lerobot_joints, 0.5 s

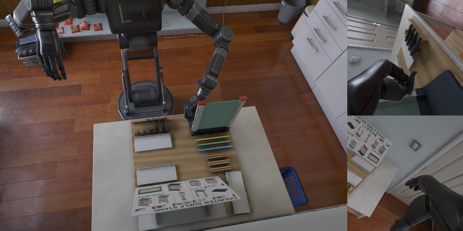R joints 101 52 -56 98 -104 104 -140, 472 -281 1317, 0 0 -100, 100 0 0, 96, tips 15 -12 123, 21 106 124, 4 106 125, -13 107 122, -28 104 102. L joints 46 52 -56 89 84 -38 -74, 563 245 926, 59 6 -81, -14 99 -2, 0, tips 15 -41 124, 23 -55 125, 6 -53 125, -10 -43 56, -22 -41 51. Torso joints 377. Base. Camera 1096 19 1981, -47 11 -88, 15 99 4
{"right_j1.pos": 101.4, "right_j2.pos": 52.0, "right_j3.pos": -56.3, "right_j4.pos": 98.5, "right_j5.pos": -104.0, "right_j6.pos": 104.5, "right_j7.pos": -140.0, "right_grip.pos": 100, "right_thumb_x.pos": 15.0, "right_thumb_y.pos": -12.0, "right_thumb_z.pos": 123.1, "right_index_x.pos": 21.1, "right_index_y.pos": 105.7, "right_index_z.pos": 124.2, "right_middle_x.pos": 4.0, "right_middle_y.pos": 106.3, "right_middle_z.pos": 125.3, "right_ring_x.pos": -12.5, "right_ring_y.pos": 106.7, "right_ring_z.pos": 121.6, "right_little_x.pos": -28.1, "right_little_y.pos": 104.4, "right_little_z.pos": 102.2, "left_j1.pos": 46.2, "left_j2.pos": 51.8, "left_j3.pos": -56.0, "left_j4.pos": 88.5, "left_j5.pos": 83.6, "left_j6.pos": -38.1, "left_j7.pos": -74.0, "left_grip.pos": 0, "left_thumb_x.pos": 15.0, "left_thumb_y.pos": -41.5, "left_thumb_z.pos": 124.3, "left_index_x.pos": 23.0, "left_index_y.pos": -54.7, "left_index_z.pos": 125.5, "left_middle_x.pos": 5.6, "left_middle_y.pos": -53.3, "left_middle_z.pos": 125.1, "left_ring_x.pos": -10.2, "left_ring_y.pos": -43.4, "left_ring_z.pos": 55.5, "left_little_x.pos": -22.0, "left_little_y.pos": -41.4, "left_little_z.pos": 50.6, "t1.pos": 377.4, "forward.pos": 0.0, "left.pos": 0.0, "turn_left.pos": 0.0}

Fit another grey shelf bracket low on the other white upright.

{"right_j1.pos": 101.4, "right_j2.pos": 52.0, "right_j3.pos": -56.3, "right_j4.pos": 98.5, "right_j5.pos": -104.0, "right_j6.pos": 104.5, "right_j7.pos": -139.9, "right_grip.pos": 100, "right_thumb_x.pos": 14.9, "right_thumb_y.pos": -12.0, "right_thumb_z.pos": 123.1, "right_index_x.pos": 21.1, "right_index_y.pos": 105.6, "right_index_z.pos": 124.3, "right_middle_x.pos": 3.9, "right_middle_y.pos": 106.3, "right_middle_z.pos": 125.3, "right_ring_x.pos": -12.6, "right_ring_y.pos": 106.7, "right_ring_z.pos": 121.6, "right_little_x.pos": -28.2, "right_little_y.pos": 104.3, "right_little_z.pos": 102.2, "left_j1.pos": 48.7, "left_j2.pos": 49.6, "left_j3.pos": -53.5, "left_j4.pos": 79.4, "left_j5.pos": 99.3, "left_j6.pos": -49.6, "left_j7.pos": -94.3, "left_grip.pos": 1, "left_thumb_x.pos": 17.0, "left_thumb_y.pos": -60.8, "left_thumb_z.pos": 116.2, "left_index_x.pos": 21.1, "left_index_y.pos": -44.0, "left_index_z.pos": 121.2, "left_middle_x.pos": 5.5, "left_middle_y.pos": -44.6, "left_middle_z.pos": 120.8, "left_ring_x.pos": -10.3, "left_ring_y.pos": -43.7, "left_ring_z.pos": 55.4, "left_little_x.pos": -21.5, "left_little_y.pos": -41.4, "left_little_z.pos": 51.1, "t1.pos": 377.4, "forward.pos": 0.0, "left.pos": 0.0, "turn_left.pos": 0.0}
